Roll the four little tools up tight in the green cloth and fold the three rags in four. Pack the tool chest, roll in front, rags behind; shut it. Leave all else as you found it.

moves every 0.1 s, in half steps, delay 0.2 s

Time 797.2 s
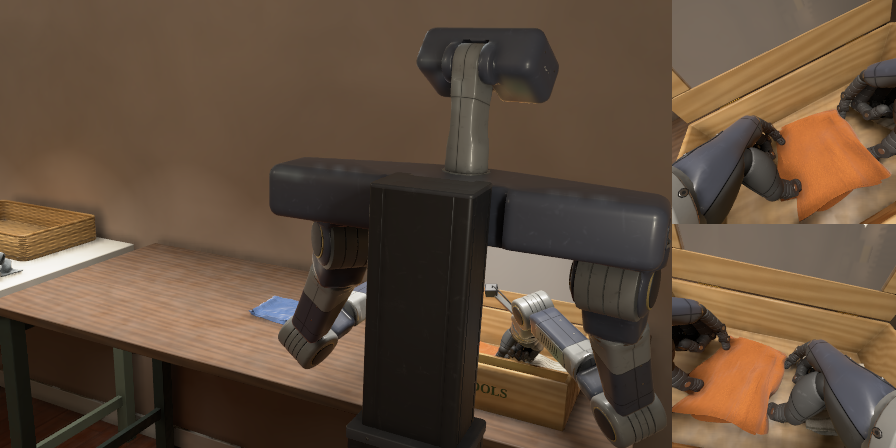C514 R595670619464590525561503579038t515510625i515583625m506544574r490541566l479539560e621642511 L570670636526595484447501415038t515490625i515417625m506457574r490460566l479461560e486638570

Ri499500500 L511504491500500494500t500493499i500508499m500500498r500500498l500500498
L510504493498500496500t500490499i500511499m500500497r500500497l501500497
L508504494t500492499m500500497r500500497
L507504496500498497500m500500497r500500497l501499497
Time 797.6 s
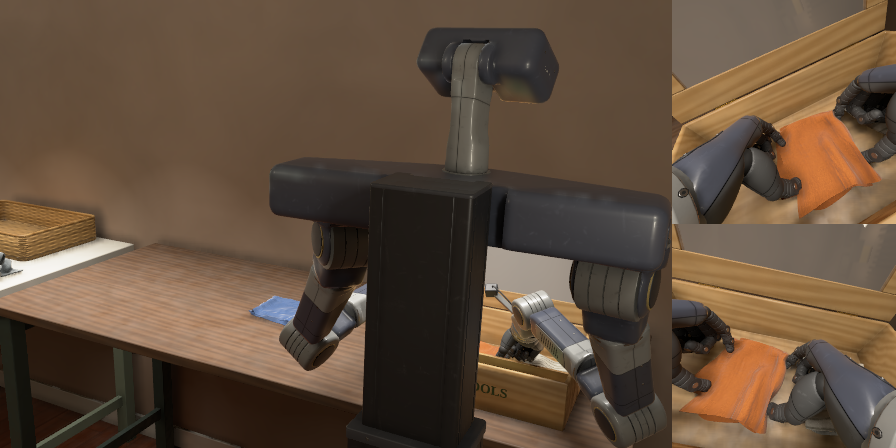C514 R595670619464590525561502579038t515510625i515583625m506544574r490541566l479539560e621642511 L572670634529594483447501415032t516487624i515422625m506457573r490460565l478461559e487638569

L506504497500498497500t499497500m500500497r500500497
Lr500499498
hold
Li500500501m500500501r500499501l500500501
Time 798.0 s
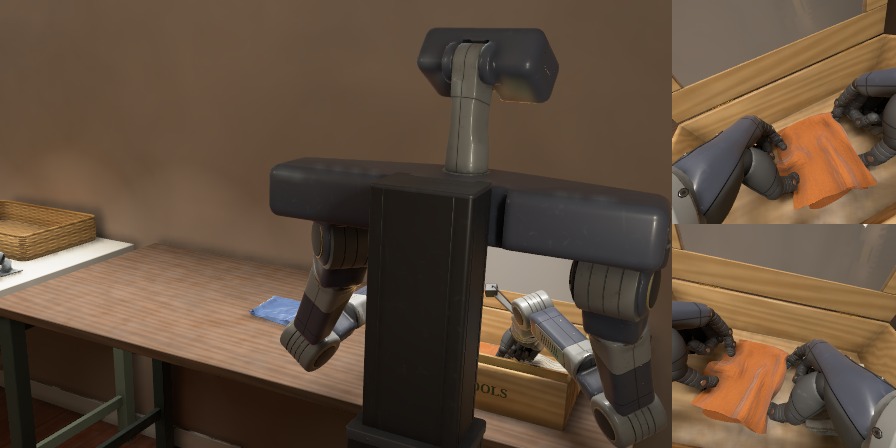C514 R595670619464590525561502579038t515510625i515583625m506544574r490541566l479539560e621642511 L573670634531593482448501415024t516481624i515428625m506457569r490460561l479460555e487639569

Lt500499501m500500502r500500502
Li500499500m500500503l500501502
R503500497 Li499500500r500500502l500501502
R504498496 L501504496t499498500i500501500m500500502
R508492494 Li500501500l500500501
R510488493 Lr500500501
R511484494 L501502496m500500501l500500501
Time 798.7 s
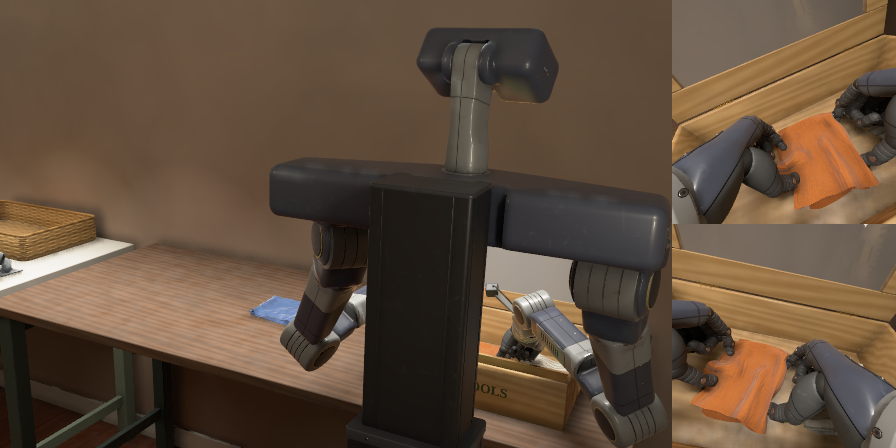C514 R595670619464590525561503579038t515510625i515583625m506544574r490541566l479539560e621642511 L573670634531593482448501415023t516481625i515428625m506457572r490459564l479461558e487639569

R511482494i501500500
R511480494
R510482493
R508482494 L501500499
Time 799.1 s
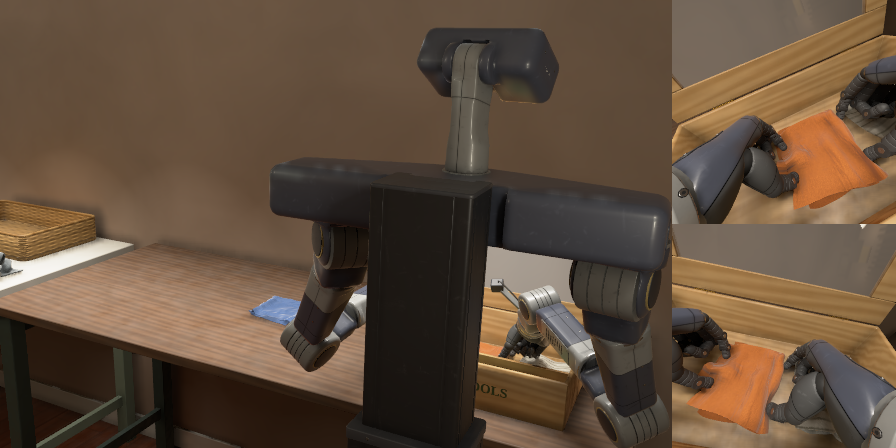C514 R597667618463590525561503579038t515510625i515583625m506544574r490541566l479539560e621642510 L573670634531593482448501415022t515480625i515429625m507457572r490459564l478461558e487639569

R507480496 Lr500500501
R507480496
R505480494 L500500497
R505480494
